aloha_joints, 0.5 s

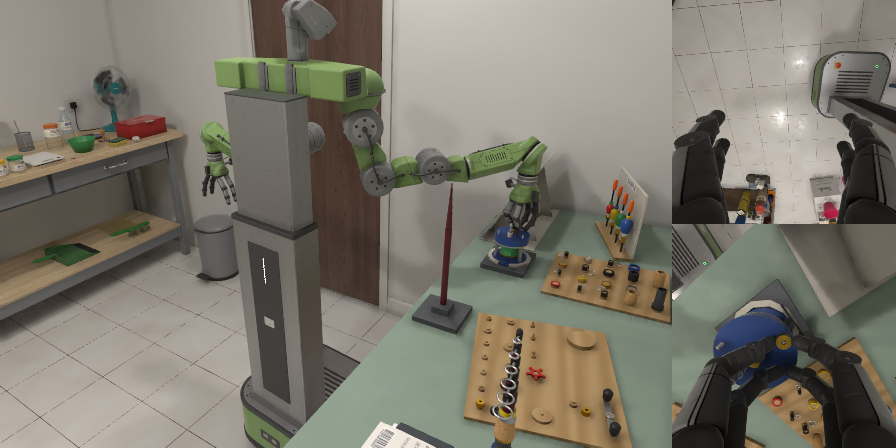R joints 47 16 71 16 46 -129 27, 438 -577 128, 0 0 -100, 88 -47 0, 16, tips 18 -16 146, 18 16 147, -18 8 144, -18 -8 144. L joints 99 -59 95 77 117 151 108, 37 472 124, 0 0 -100, 0 -100 0, 126, tips 18 74 147, 18 -74 147, -18 -74 147, -18 74 147. Torso joints 699. Base. Camera -1079 -1060 820, 70 59 -41, 63 -77 -3
[1.730, -1.030, 1.665, 1.352, 2.047, 2.635, 1.889, 1.00, 0.018, 0.074, 0.147, 0.018, -0.074, 0.147, -0.018, -0.074, 0.147, -0.018, 0.074, 0.147, 0.817, 0.272, 1.234, 0.287, 0.810, -2.247, 0.478, 0.13, 0.018, -0.016, 0.146, 0.018, 0.016, 0.147, -0.018, 0.008, 0.144, -0.018, -0.008, 0.144, 0.699, 0.000, 0.000, 0.000]

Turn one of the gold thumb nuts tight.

[1.729, -1.030, 1.665, 1.353, 2.047, 2.635, 1.890, 1.00, 0.018, 0.074, 0.147, 0.018, -0.074, 0.147, -0.018, -0.074, 0.147, -0.018, 0.074, 0.147, 0.811, 0.307, 1.166, 0.330, 0.825, -2.272, 0.184, 0.15, 0.018, -0.017, 0.146, 0.018, 0.018, 0.147, -0.018, 0.016, 0.146, -0.018, -0.016, 0.146, 0.699, 0.000, 0.000, 0.000]
